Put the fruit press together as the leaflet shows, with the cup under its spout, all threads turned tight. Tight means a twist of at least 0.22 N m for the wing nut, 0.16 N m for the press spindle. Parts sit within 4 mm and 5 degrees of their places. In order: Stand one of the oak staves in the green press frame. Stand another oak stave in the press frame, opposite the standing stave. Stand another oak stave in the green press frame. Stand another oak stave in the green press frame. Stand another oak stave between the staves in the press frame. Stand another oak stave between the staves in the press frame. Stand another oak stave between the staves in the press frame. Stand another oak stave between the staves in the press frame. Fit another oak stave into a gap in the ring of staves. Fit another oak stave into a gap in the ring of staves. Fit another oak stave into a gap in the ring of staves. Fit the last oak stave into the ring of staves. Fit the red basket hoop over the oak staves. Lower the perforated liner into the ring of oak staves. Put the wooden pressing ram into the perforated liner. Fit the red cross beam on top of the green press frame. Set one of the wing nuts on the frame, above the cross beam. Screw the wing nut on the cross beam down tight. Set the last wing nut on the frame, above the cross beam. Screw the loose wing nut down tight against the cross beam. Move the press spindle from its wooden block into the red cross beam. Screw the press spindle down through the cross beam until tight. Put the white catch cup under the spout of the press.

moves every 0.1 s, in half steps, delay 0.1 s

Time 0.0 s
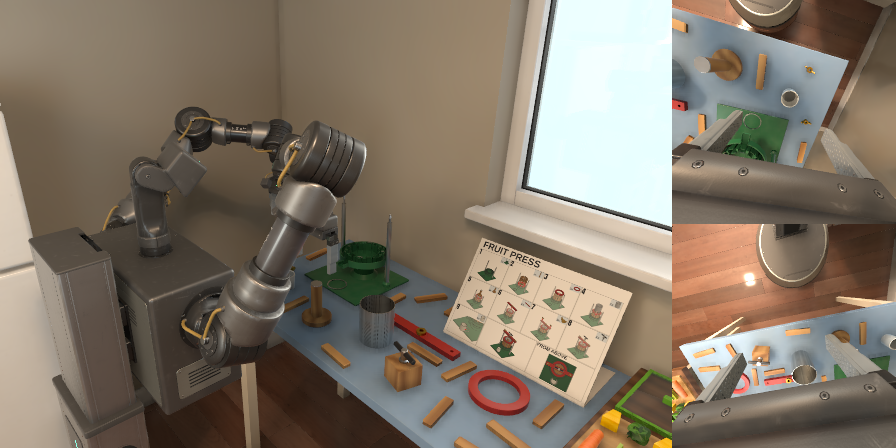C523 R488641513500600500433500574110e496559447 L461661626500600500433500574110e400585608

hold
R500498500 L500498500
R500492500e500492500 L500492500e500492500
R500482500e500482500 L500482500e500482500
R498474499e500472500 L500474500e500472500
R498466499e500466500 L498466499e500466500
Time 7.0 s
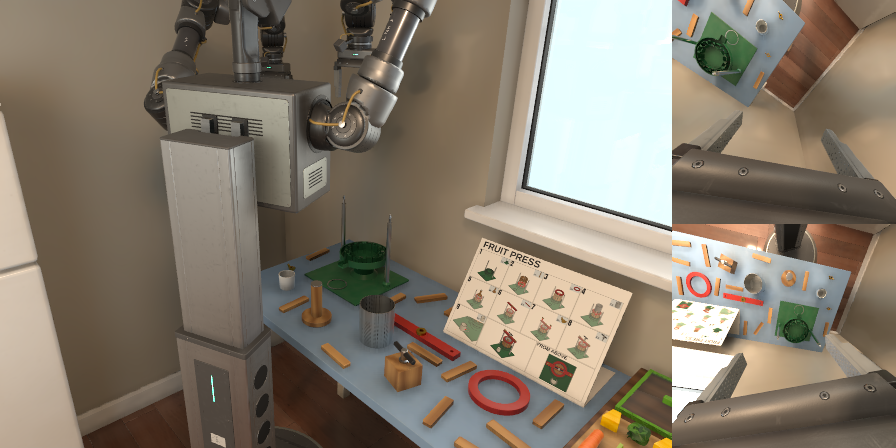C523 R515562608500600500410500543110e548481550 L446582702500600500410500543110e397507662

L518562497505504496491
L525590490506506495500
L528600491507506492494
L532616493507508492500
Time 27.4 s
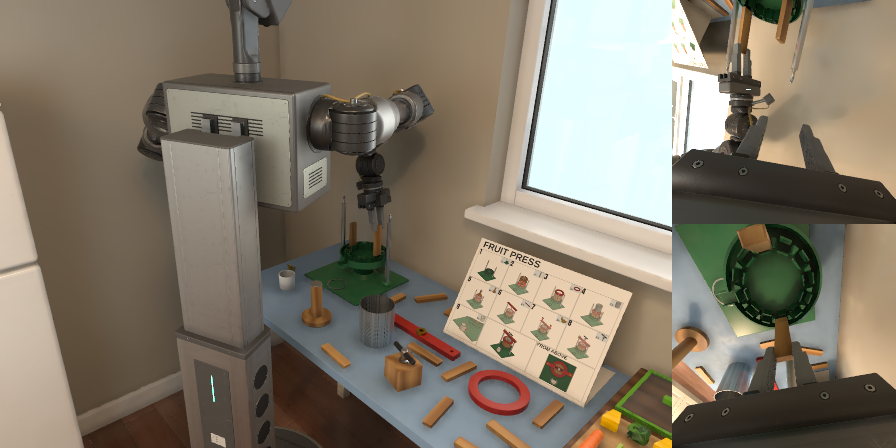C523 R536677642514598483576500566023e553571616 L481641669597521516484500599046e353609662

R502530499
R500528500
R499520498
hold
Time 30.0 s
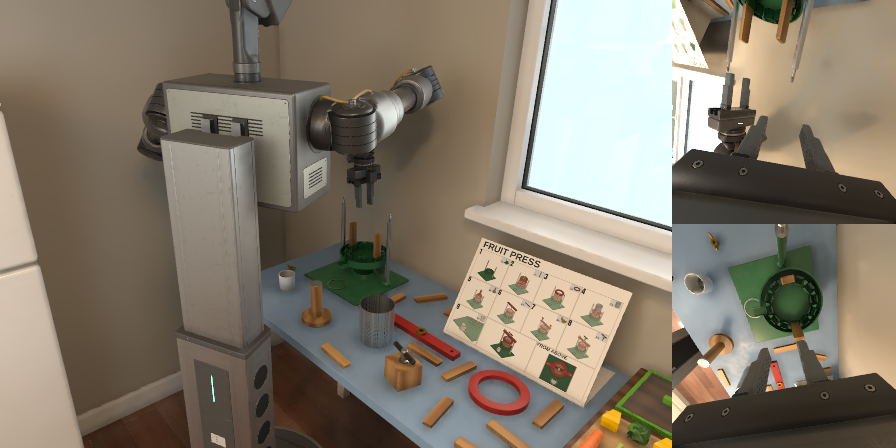C523 R522651645503600498575499566039e560552611 L481641669597520516484500599046e353609662

R485476504
hold
hold
hold
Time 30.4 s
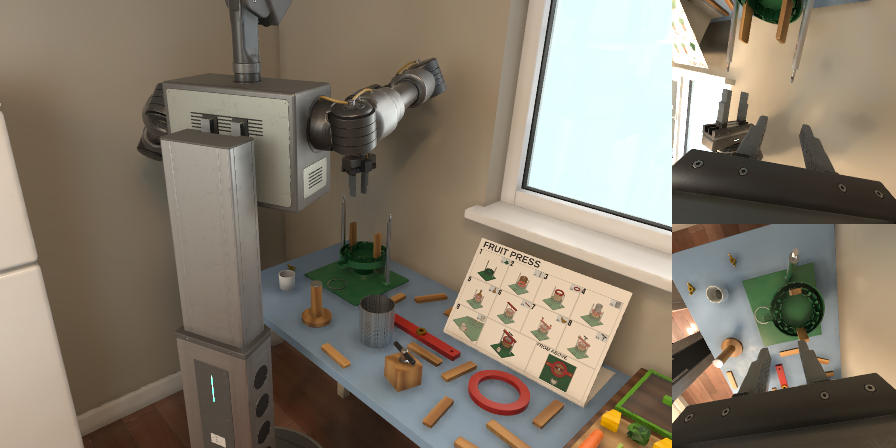C523 R519646646500600500576500566039e560550610 L481641669597521516484500599046e353609662

B500500499
B500500491
B500500476
R503500498 B500500458
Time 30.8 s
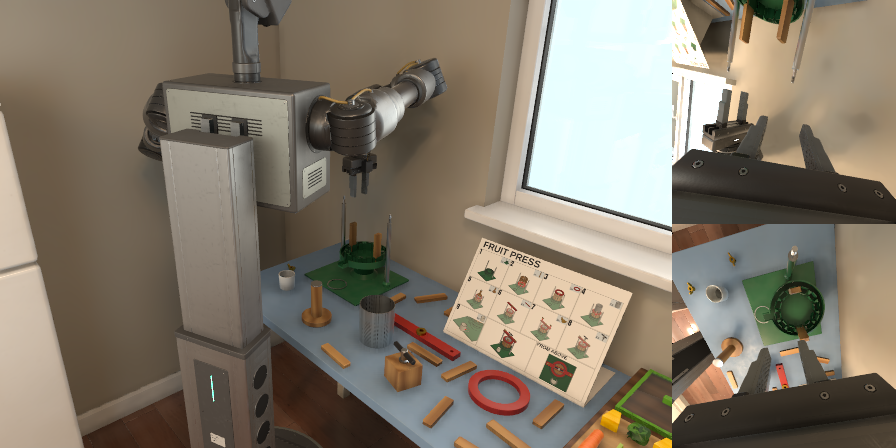C523 R520647645500600500576500565039e561550610 L482641668597520515485500599046e354609663

L506500498 B500500443
R507500496 B500500434
L507498496 B500500429
R501500499 B500500429
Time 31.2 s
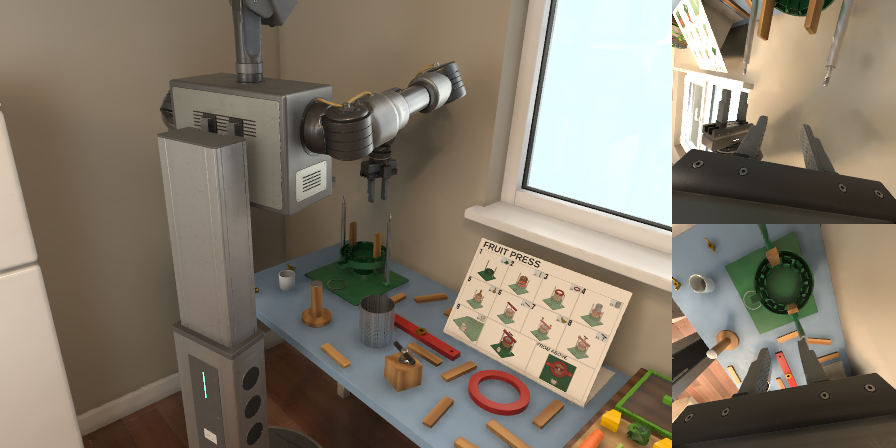C523 R538647628500600500587500549039e572550585 L506641658598521496504500600046e379609678

B500500434
L497500500 B500500444
B500500458
L496500502 B500500475
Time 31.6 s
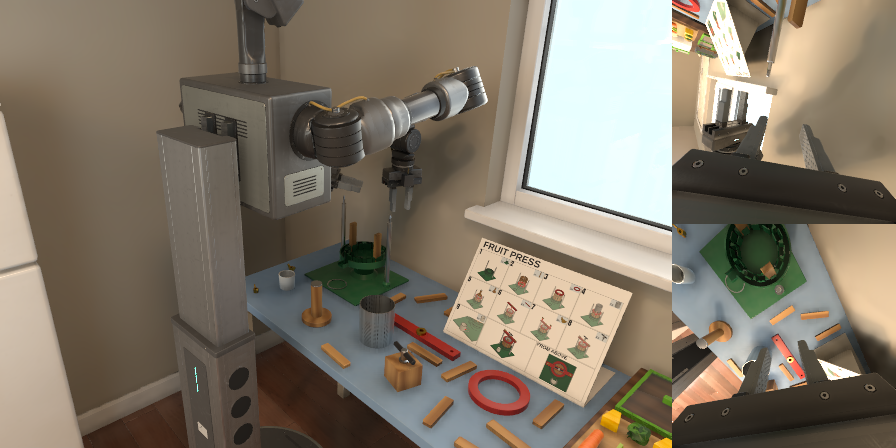C523 R550647612500600500594500535039e576550567 L523640647596521481519500598046e399609686

R496498502
R495498504 L494500503
hold
hold
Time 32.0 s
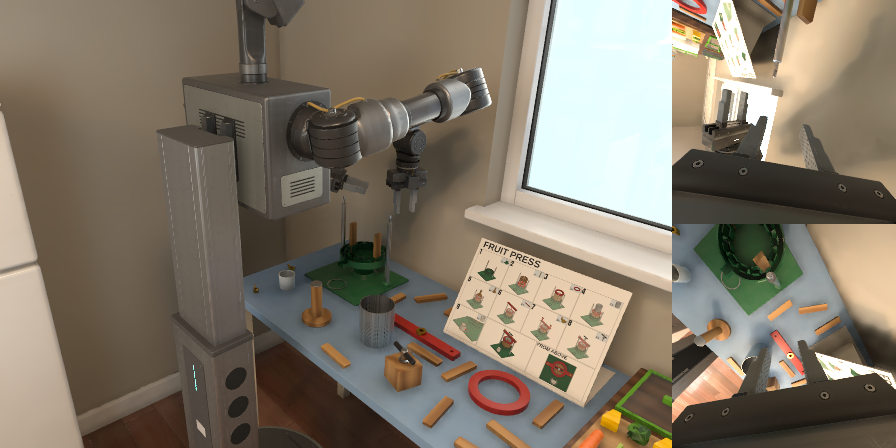C523 R552646610500600500595500532039e577550561 L525641645595521478522500598046e405609688

hold
hold
R498528499500514500500
R496560500500532500504
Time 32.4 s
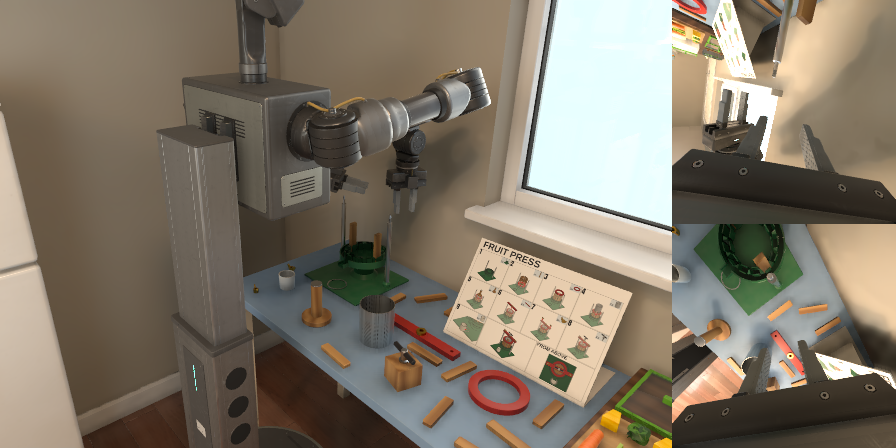C523 R552647610500600500595500532039e577550561 L525641645595521478522500598046e405609688

R493598500500548500500
R495618501500560500505
R492634498500568500500
R492634498501568498500
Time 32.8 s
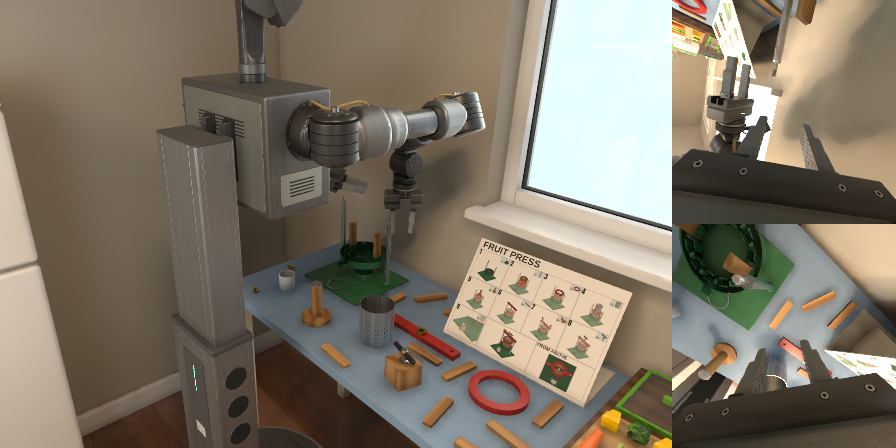C523 R551667610499600499600501497045e577564563 L525641645595521479522500598046e405609688

R492638498501568498500
R491636499501568498504
R490630501501568498500
R490620501503562499500
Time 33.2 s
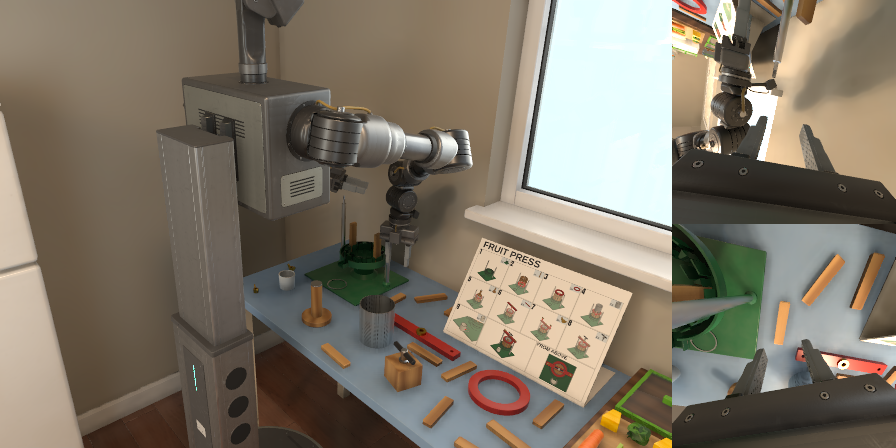C523 R549697610500600499585500447049e570593565 L525641645595521479522500598046e405609688

R496600500503550499500e464576502
R496584500501536498500
R497570501501520498500
R497562501
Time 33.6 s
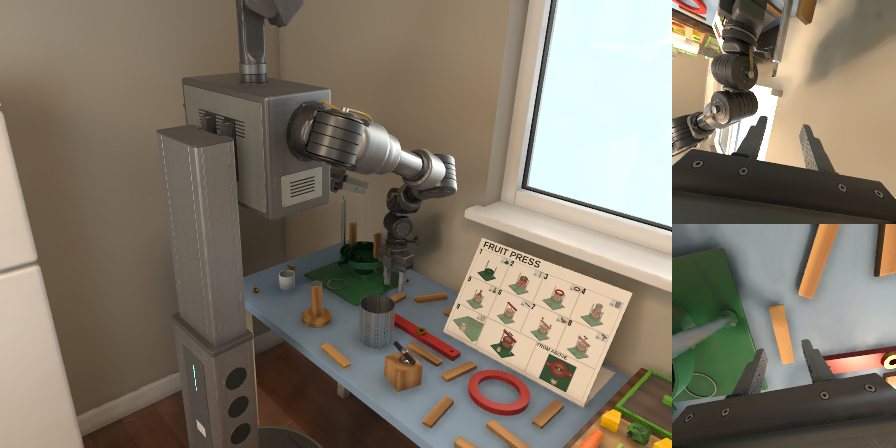C523 R548714610500600500568500426049e565604565 L525641645595521479522500598046e405609688

R502536501
R500514500502500501500
hold
hold
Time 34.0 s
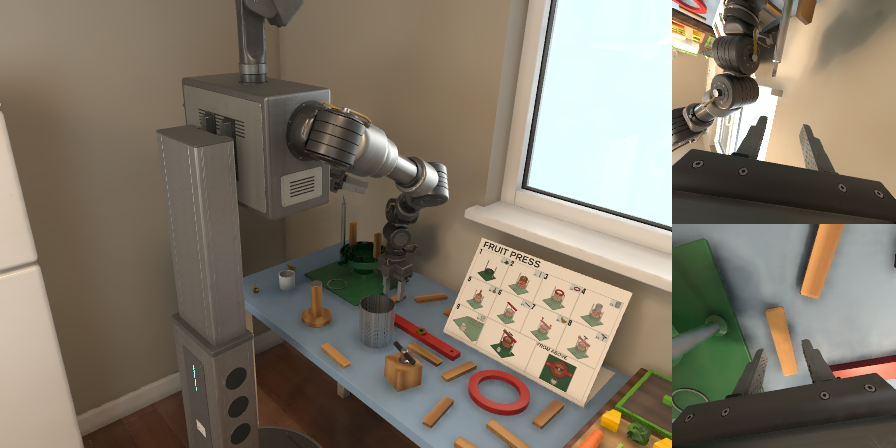C523 R548720609500600500567500425049e561610565 L525641645595521478522500598046e405609688

hold
R501510503
R500522504
R499530502
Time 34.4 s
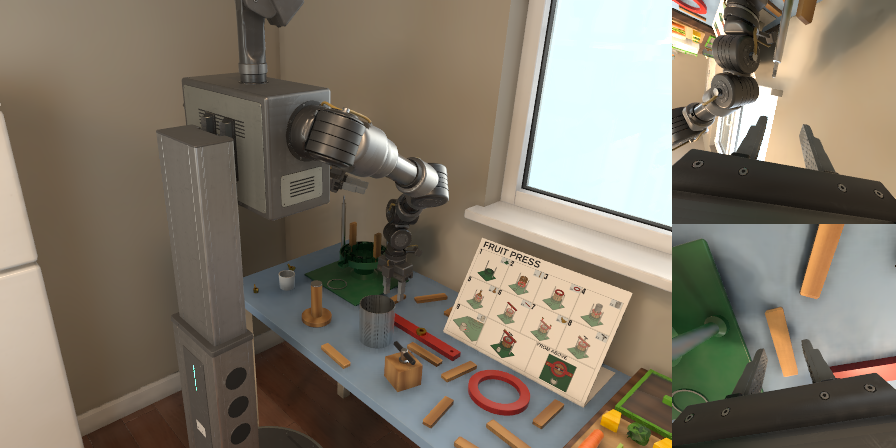C523 R548722610500600500567500425049e559611566 L525641645595521478522500598046e405609688

R500526500
R500516500
hold
hold
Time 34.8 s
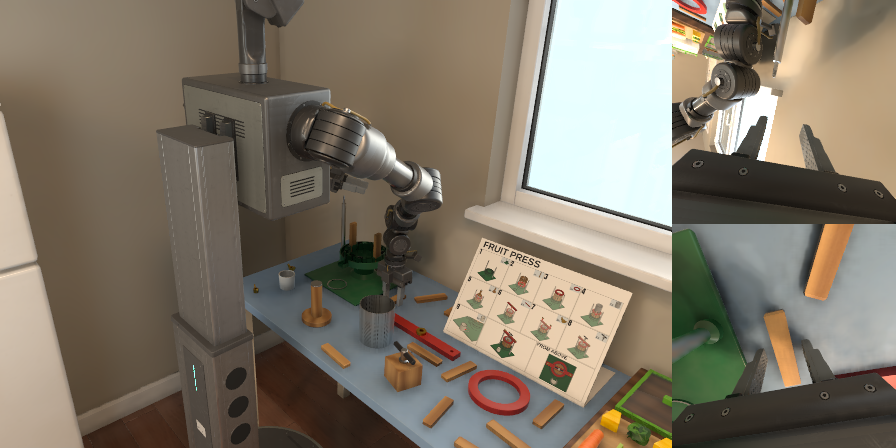C523 R548726610500600500567500426049e557614566 L525641645595521478522500598046e405609688

R498500499498500499460
R500500500498500499460
R500500500500500500460
R501498498500500500468
hold
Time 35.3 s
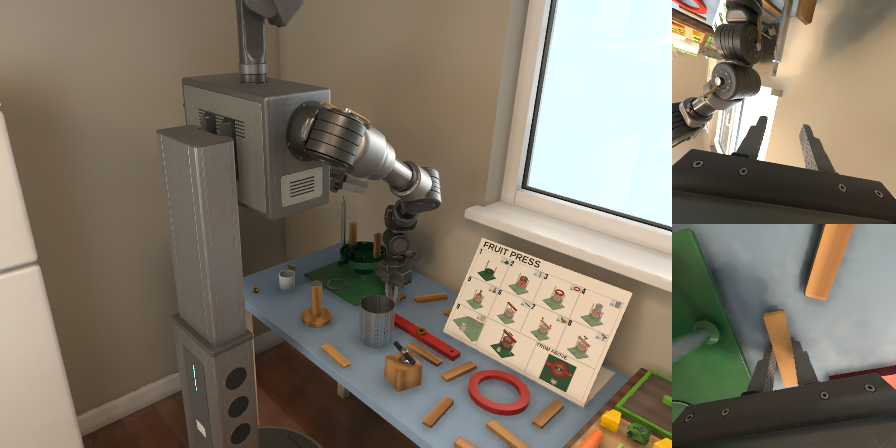C523 R548726610500600500567500426023e556614567 L525641645595521478522500598046e405609688

hold
hold
hold
R500476500 L493500500494504510500
R498452499502498501500 L485500498490508522500
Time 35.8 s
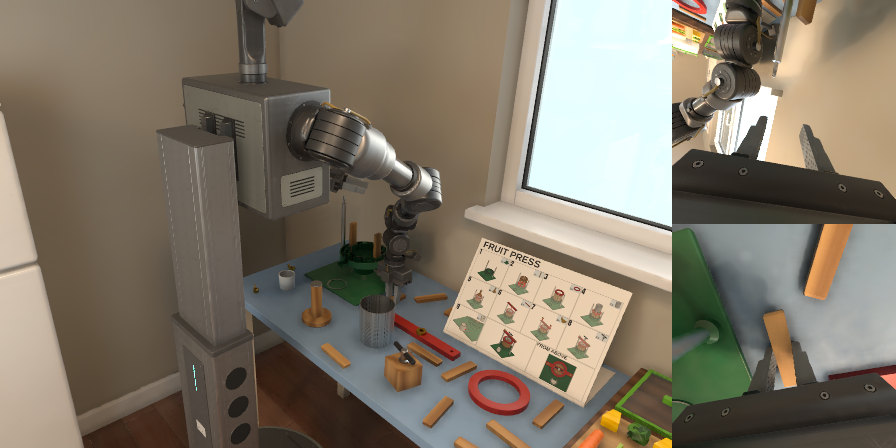C523 R548726610500600500567499426023e557613566 L525641645595521478522500598046e404608688

R496436500506496501500 L475498499484512535500
R486436496511490502500 L469500498481514545497
R477428496521480500500 L463500500479512553500
R469416494530472501500 L461500500480512555500
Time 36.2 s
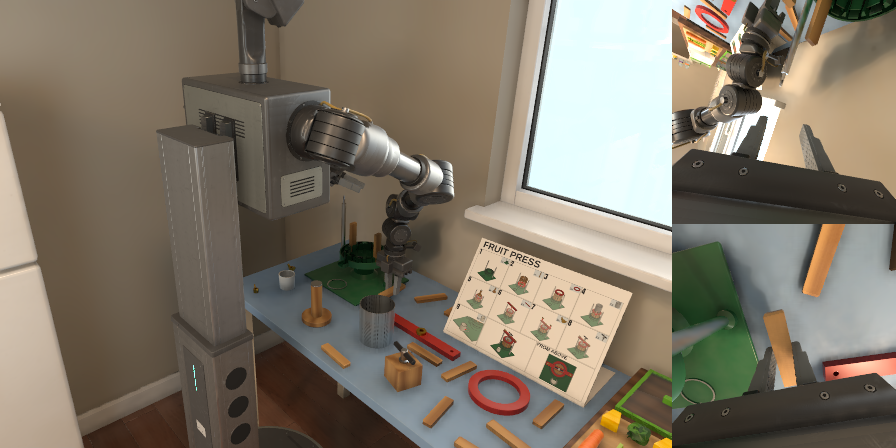C523 R546713610500600505570504429023e568604561 L520641645586540468528517595046e405595693

R457400494538464501500 L460500502480510558500
R448388498542460499500e563444439 L458500501482508559497e540424519
R436390511547458495500e546454453 L458498501485506558500
R427396527550458490500 L457498503487506559500
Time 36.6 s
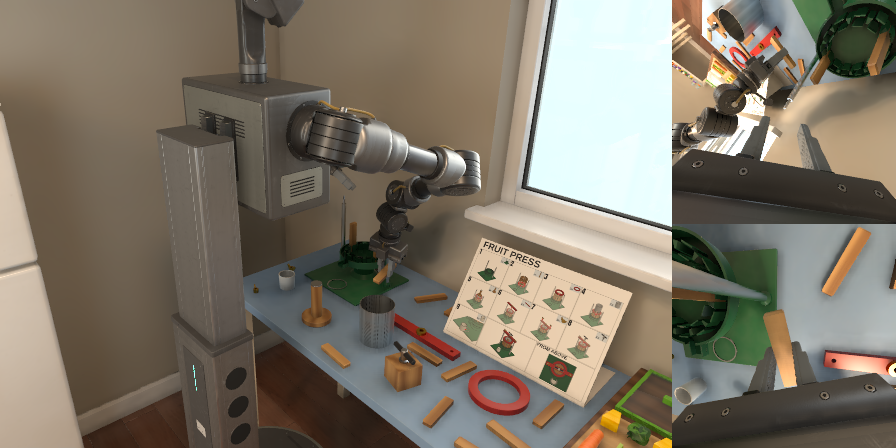C523 R539696609497596527583517448023e578596552 L513641645566561457523537590040e409584696

R417406544552458486500 L456498505488504560500
R412414556551460483500 L456496505491502560497
R406422566550462481500 L459496504494502559500
R404430570551466479500e474548513 L463496504497502558500
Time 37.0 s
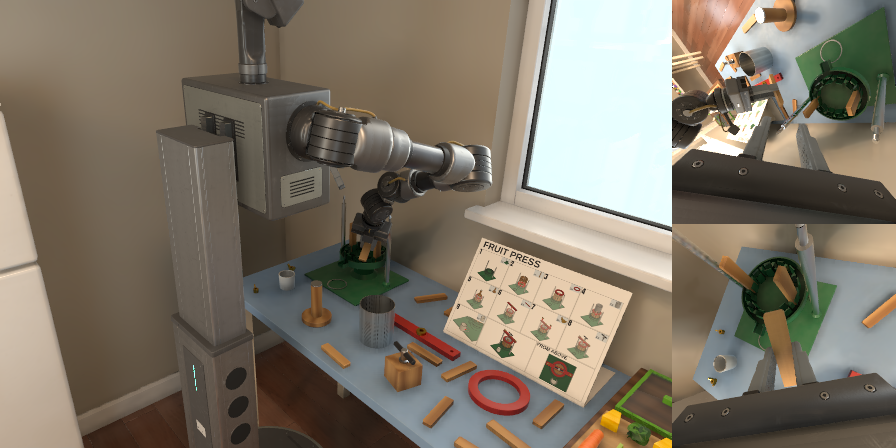C523 R521674618493580560597520484023e580595548 L503640646533580450505552585037e423571698

R405438572550470478500e463560520 L472496500500500548500
R411444571548474477500e454564527 L482500499500500537500
R428456560537480480500e454556527 L486512492500500521500
R447468543528486484500e461542524 L488518489
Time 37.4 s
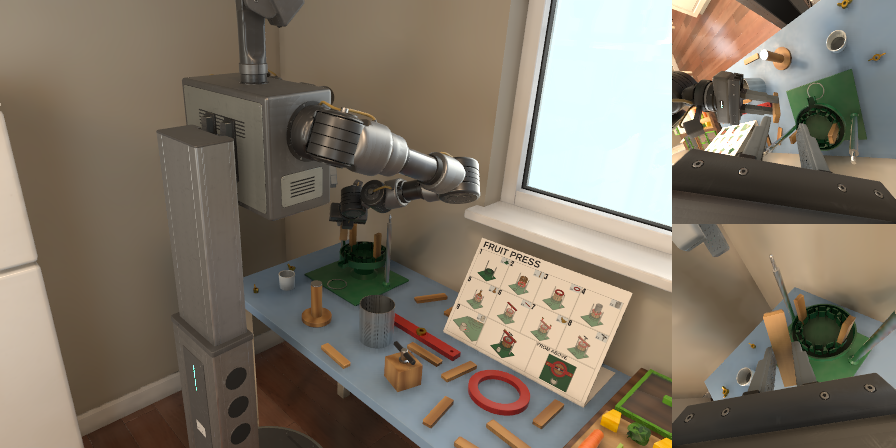C523 R505663630490561579599509506023e575603552 L498639647510585449490552585037e432566696

R470484524 L492514491
R488494509506498497500 L498506496
hold
hold
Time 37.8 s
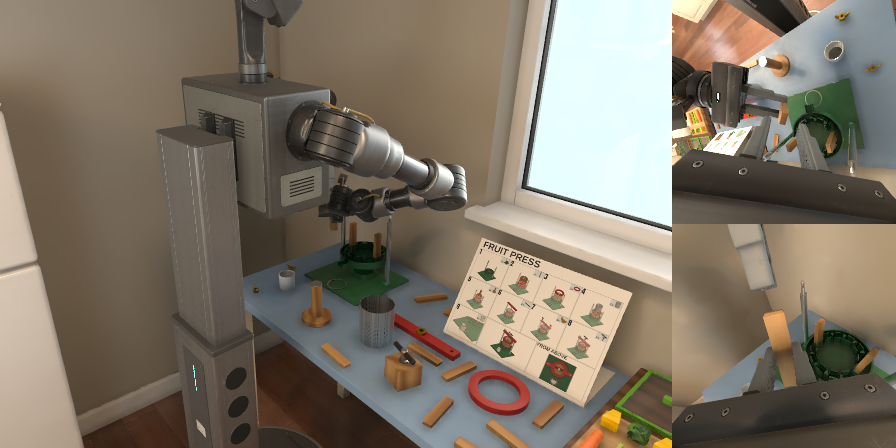C523 R498659636489552585599500513023e570608555 L497642645507586449488552585037e433567696

hold
hold
L499518490
L501534478
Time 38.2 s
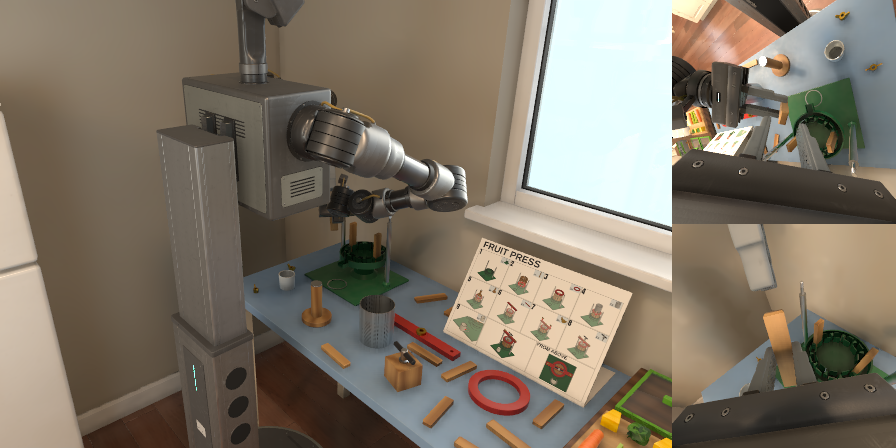C523 R498659636489552585599500513023e570609555 L497642645507586449489552585037e434568696

L503542471
L505536475
L502524485
hold
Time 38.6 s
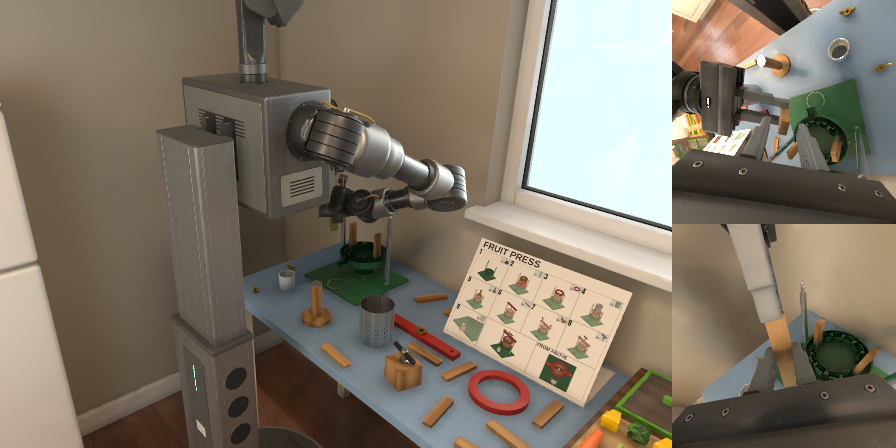C523 R498659636489552585599500513023e570609555 L498650640507586449489552585037e436573695

hold
L500500500500500500463
L500500500
hold
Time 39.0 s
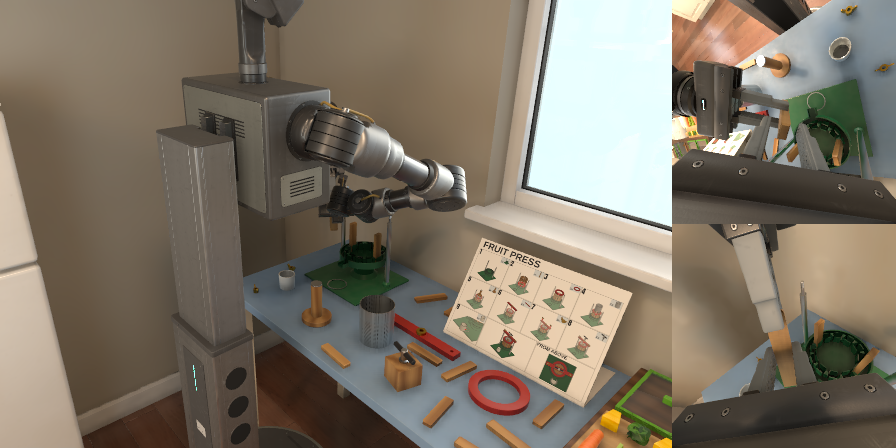C523 R498659636489552585599500513023e570609555 L498650640507586449489552585037e436574695

hold
hold
hold
R498500499500500500523
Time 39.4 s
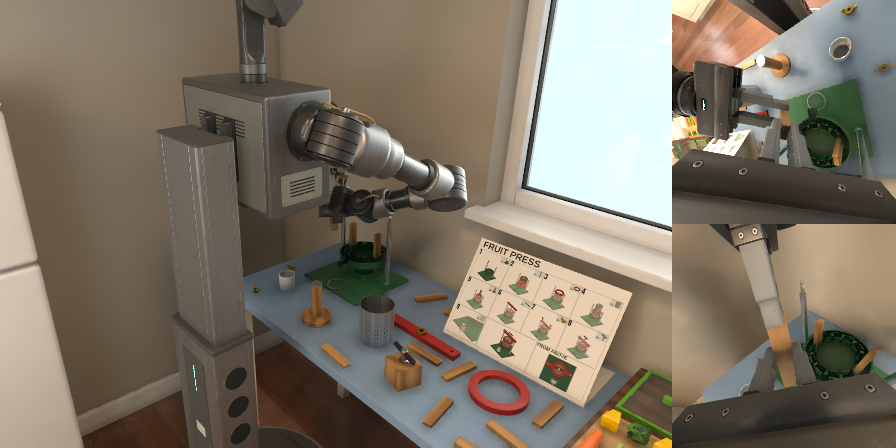C523 R498659636489552585599500513023e570609555 L498650640507586449489552585011e436574695

hold
hold
hold
hold
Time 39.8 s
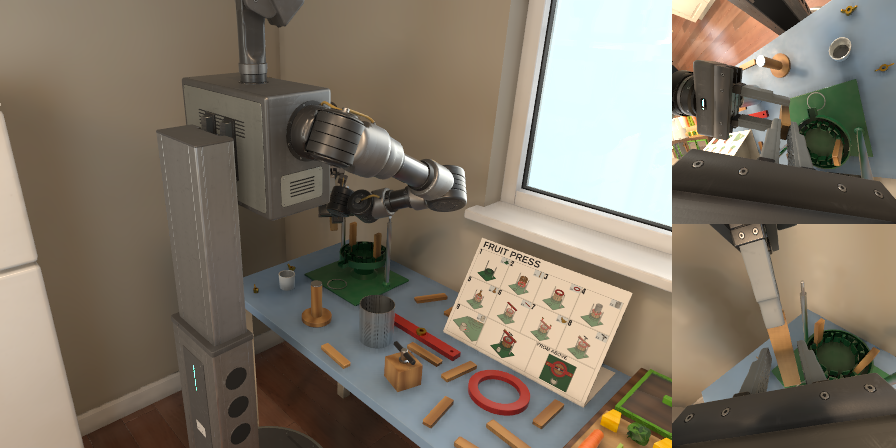C523 R498659636489552585599500513044e569609555 L498650640507586449488552585011e436574695

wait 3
R505488480 L502496508
R513480461 L504494516501502498500
R525486457495506504500 L507496516505508496500
R538506466489512507500 L509504508511518493500e519480495
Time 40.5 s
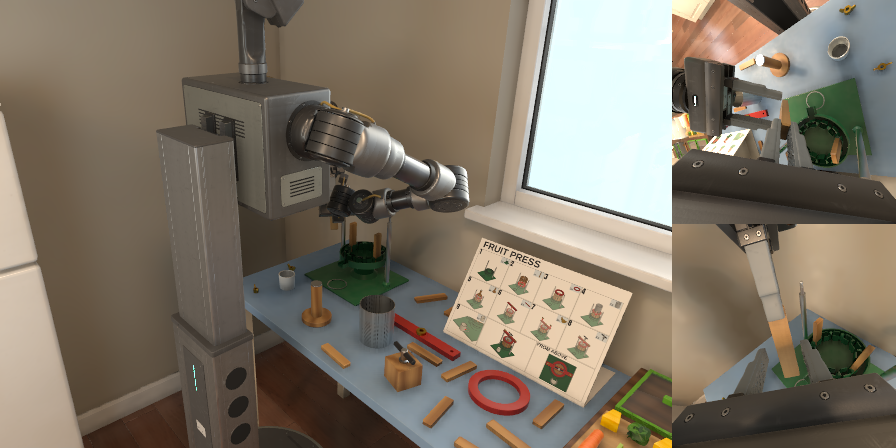C523 R499657632489552585599500513046e571608553 L498650642507586449489552585011e436573695

R560526472480522514500 L515514502520530489500e537480489
R585544473474530517500 L522520501525538484500
R606556469469540521500e534448481 L530526501528544484500
R618562464467544520500 L531528502530546485500
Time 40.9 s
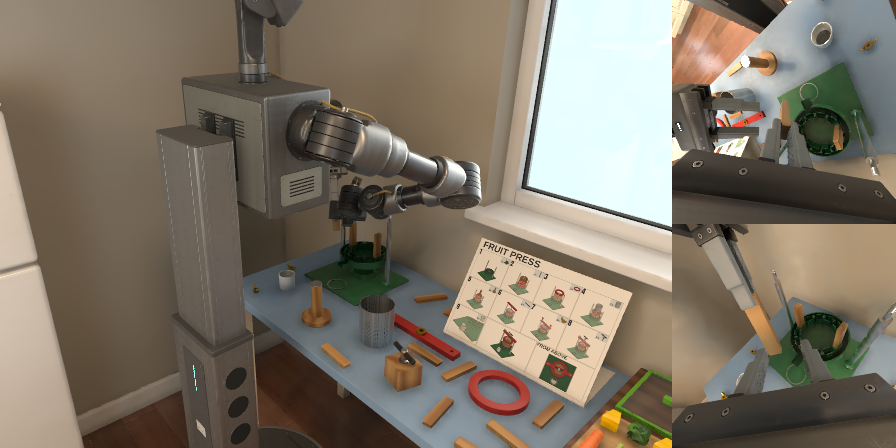C523 R513663625497563578599511495046e579601546 L501653643505591460513539591011e445569692

R621564462466550519500 L530528501530548487500
R621566462467552518500 L530528501531548490500
R618566464468554516500e508488493 L530528501530550492500
R619570465469556514500e503494499 L530528501529550494500
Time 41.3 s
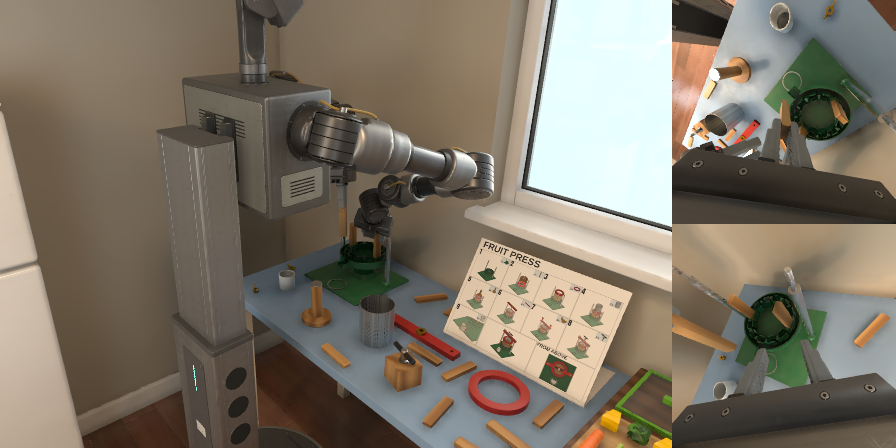C523 R534674619509577563592519464046e582596543 L507658643503597476541521589011e455568688

R616572470472558512500e495504509 L527524502528548495500
R613576475474560508503 L522522501526544499500
R606584485475560504500 L518526501519534499500
R600588495476560502500 L513534501512520500500
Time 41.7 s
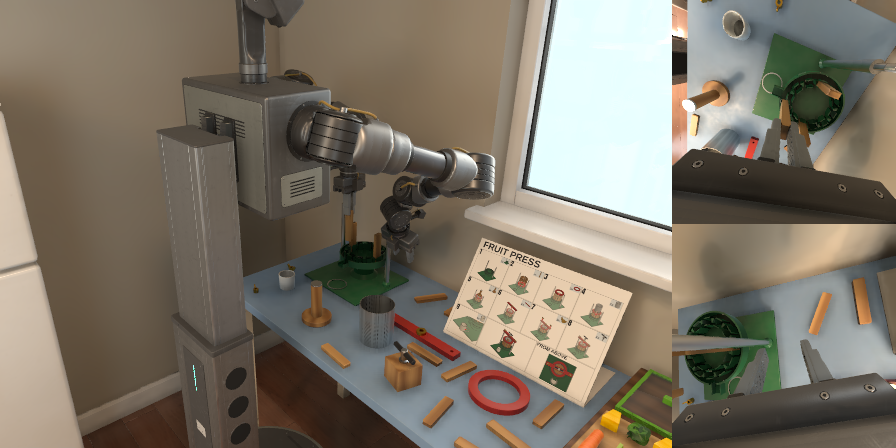C523 R560691612524589538564514425049e580599545 L513664643500600497572502570011e470567678

R581586508479556500500 L507538500504508500500
R565582515483550497500 L502534501e510516490
R545570514489538496500 L502520501
R529558510493524496500
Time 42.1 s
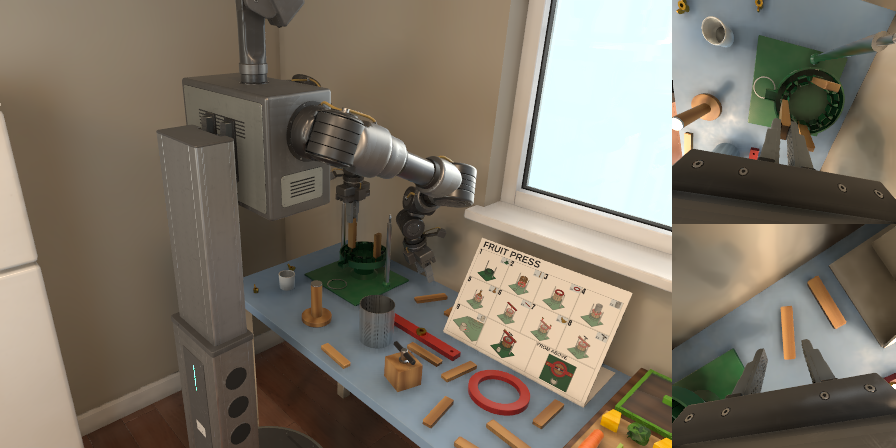C523 R576708614534593514532502405049e569608556 L514670644500600500576500565011e473571676

R516554505498512496500
R507550504 L499498497
R503534502
R498514503
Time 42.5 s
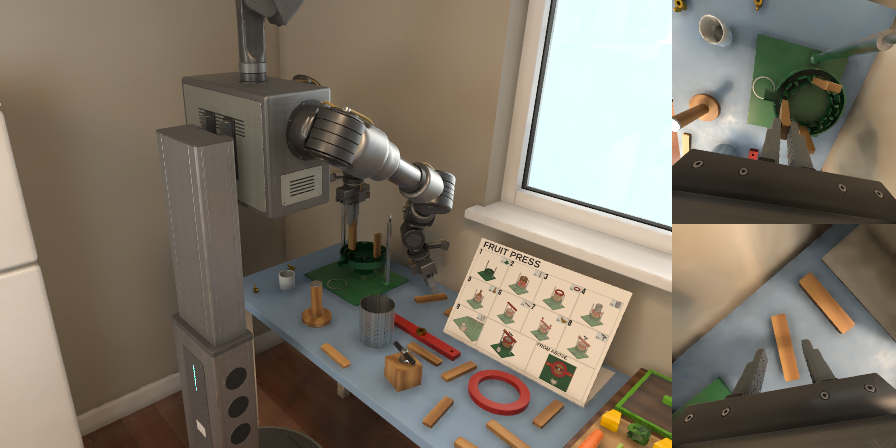C523 R580718614536593509524500403049e561614560 L514671643500600500576500565011e473571676

hold
hold
hold
R501512498 L499514502
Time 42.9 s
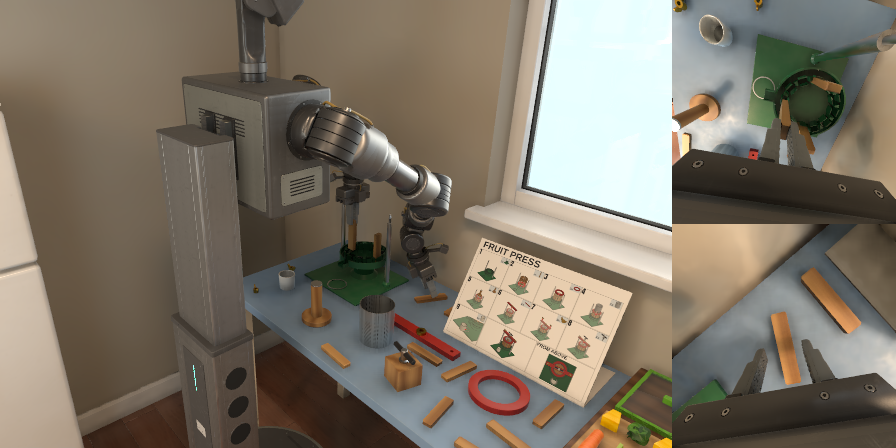C523 R579719615536593509525500403049e561615560 L514671643500600500576500565011e473571676

R503524499500498500500 L501530503
R500532500 L501536503
R501524503 L501528503
R500516500 L500528500
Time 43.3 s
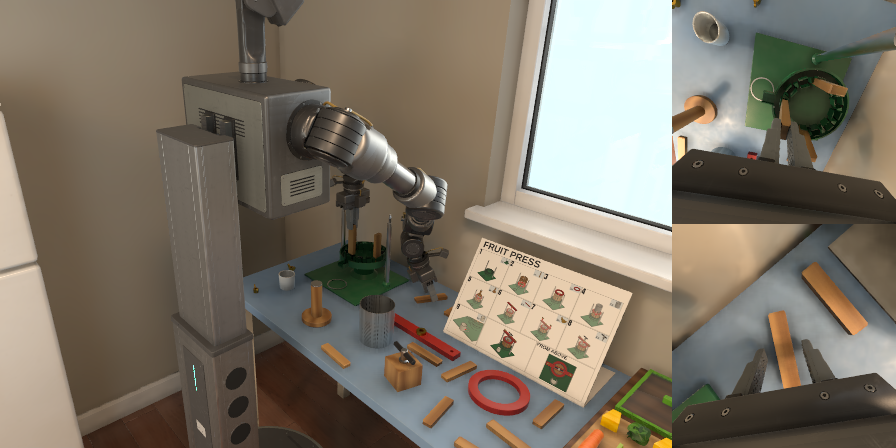C523 R580724615536593510526500403049e559617561 L514676644500600500576500566011e473574675

R501506498500500500460 L500528500
R498500499500500500460 L498530499
R500498500500500500460 L500528500
R500498500500500500465 L500520500
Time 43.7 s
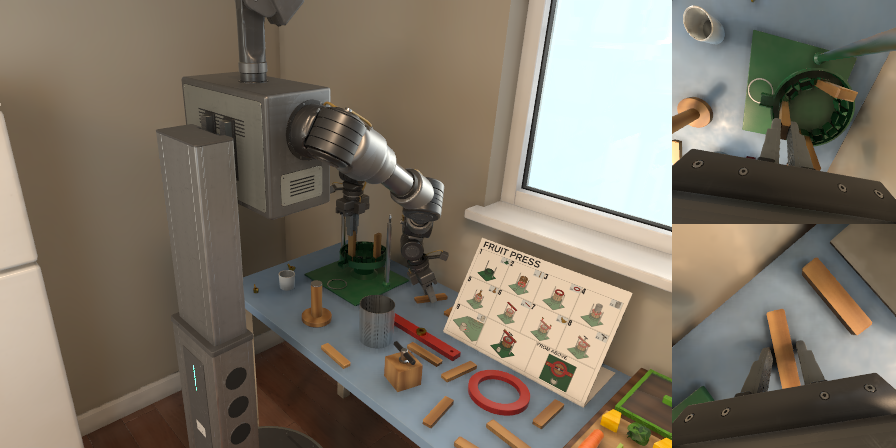C523 R580725615536593510526500403023e557618561 L514683644500600500576500565011e473580674

R500500500
hold
hold
hold
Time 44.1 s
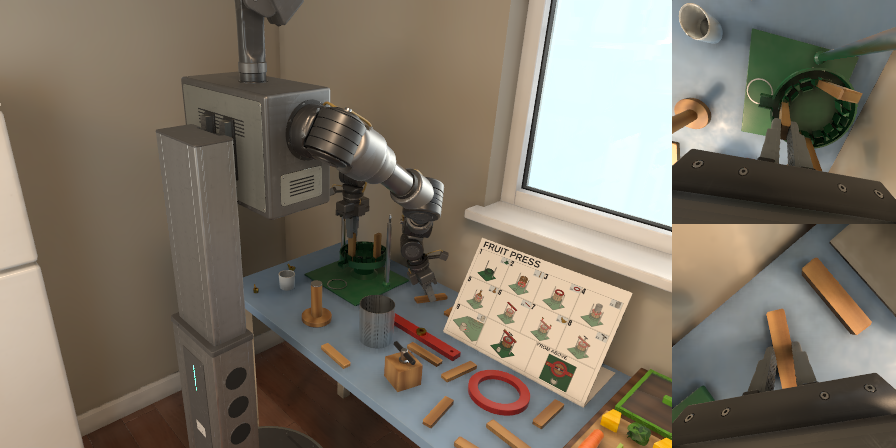C523 R580725615536593510526500403023e557618561 L514683644500600500576500565011e473580674

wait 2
R500476500 L500504500500500500516
R498454499
R492440498501494503500
R482446492501486505500
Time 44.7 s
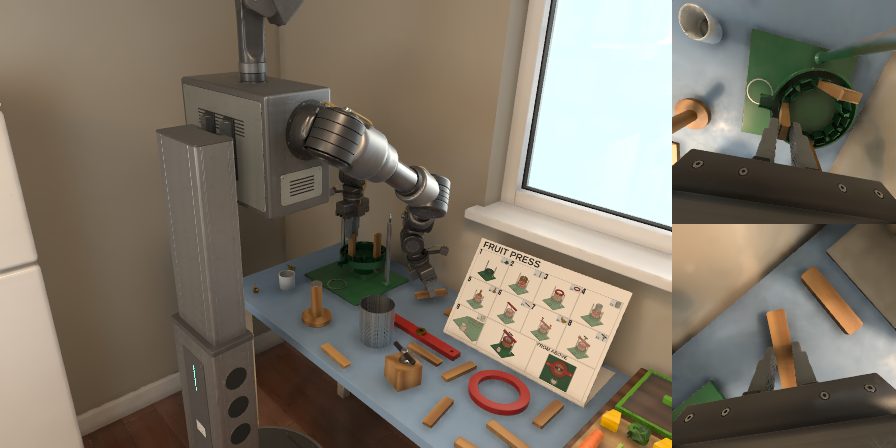C523 R579718615536593510527500404023e563614559 L514684644500600500576500565027e473581674

R469446486503472511500
R455442481505458515500 L498494499
R441432478511444518500 L498472499
R430424473515436518500e572438424 L497450501499502497500
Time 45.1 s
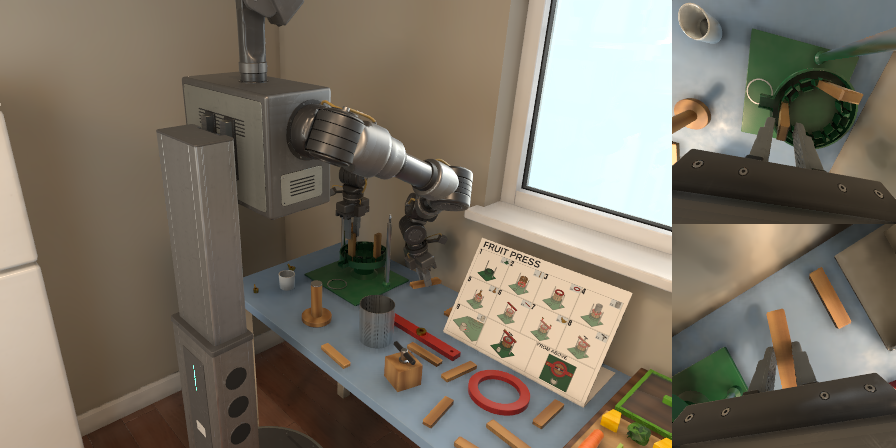C523 R572708612526594520546505412023e572608552 L514683644500600500576500565027e473580674

R423420477518434517500 L493444500498508496500
R420424482520434514500 L483452502494518494503
R418428494524436511500 L476456502487538486500e447460543
R415432507529434510500 L467454504483558477500e418464559
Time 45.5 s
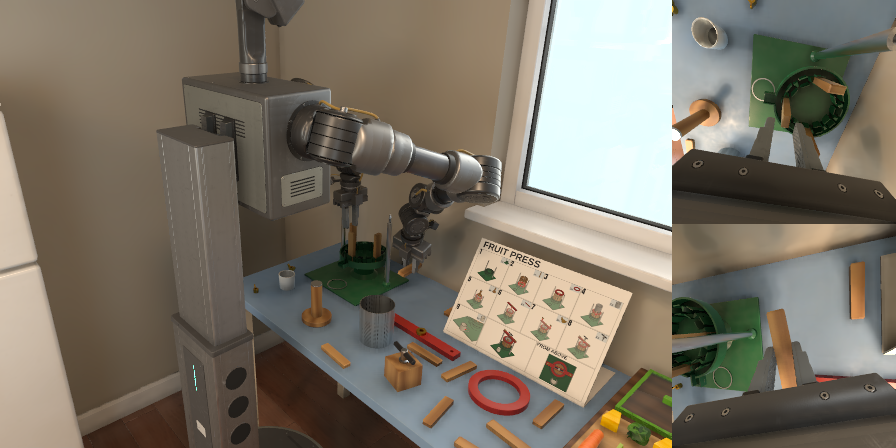C523 R556691608501592540581523446023e586595535 L512672644505600495583499555030e467572680

R410436520532436509500e512490468 L459450504482570471500e396468565
R408440528534438506500e508496474 L454448504484574468500e383476562
R408444535537440503500e501506487 L453444505487574462500e376478555
R411448539541442501500e497514494 L456444505489572459504e372484546
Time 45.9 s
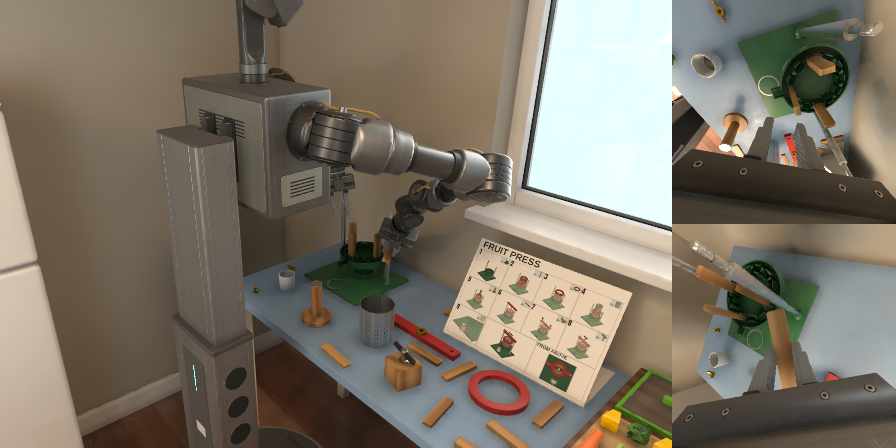C523 R540680611480582553593532485023e588593530 L504663645518596481598485516030e451567690

R409450547544446500500e492522507 L456444505491570456500e368490537
R406452552547448499500e486528517 L454444504495568453500e367494527
R405454556550450497500e480534527 L453444505499566449500e365498517
R404454558553454496500e476536534 L456444505500562447500e375500509
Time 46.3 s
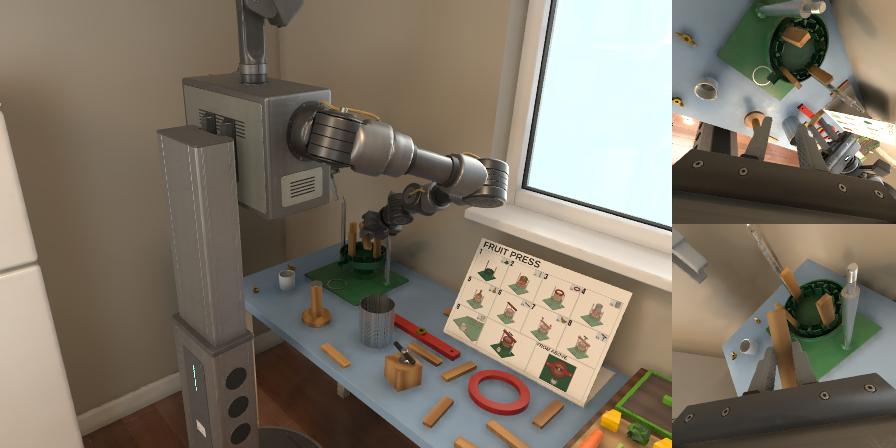C523 R522670621458564564591529530023e586597531 L495651646534587464585455472034e426565697

R405456556554458494500 L464456502503554451500
R412458553554462494500 L477468500503544458503
R428464544546470496500 L490488494503526474500
R449474533534480497500 L500502488
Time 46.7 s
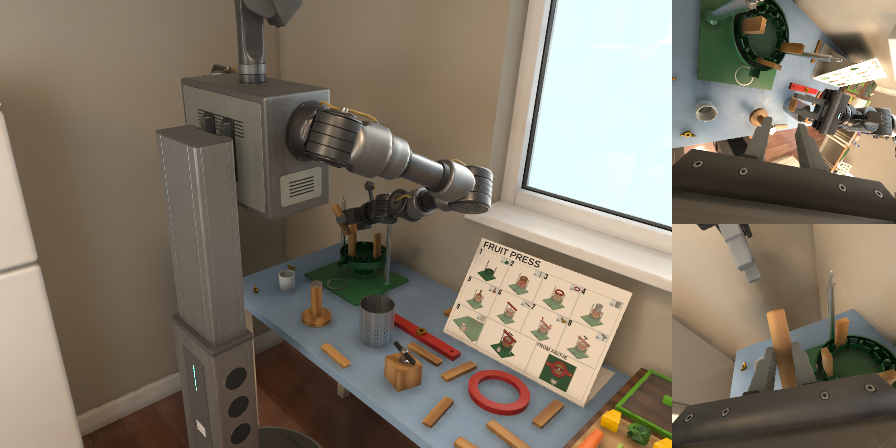C523 R501661633439539569577506564023e579606540 L488643646545575451551433445037e403566698

R474486517520490498500 L504508489
hold
hold
hold
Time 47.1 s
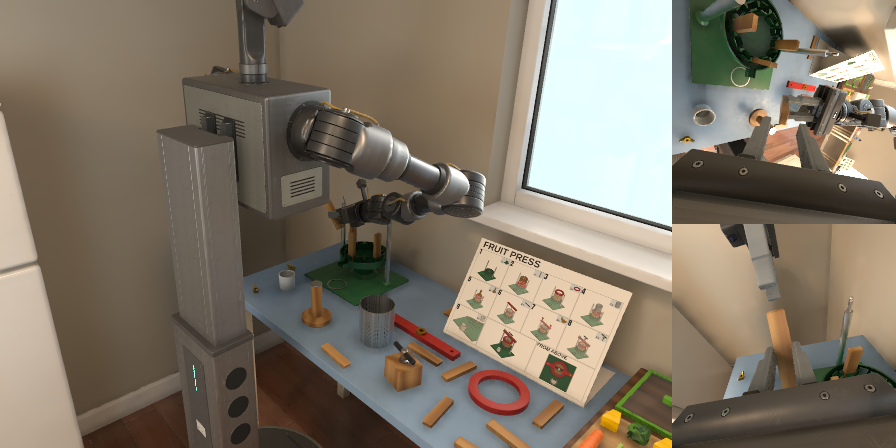C523 R498659635437534569574500568023e577608542 L489644645545574451550433445037e403567698

hold
hold
hold
L500500500
hold
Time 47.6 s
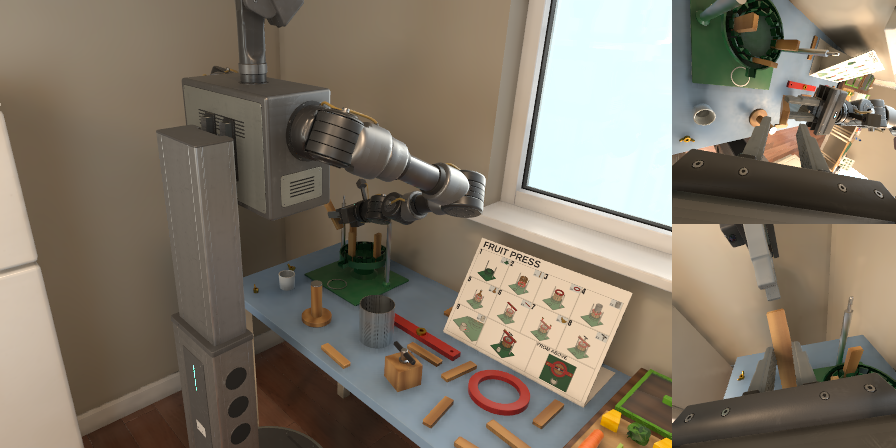C523 R498659635437534569574500567023e578608542 L489644645545575451551433445037e403567698

hold
L510514490500502500500
L521528480
L525536473
L523532476
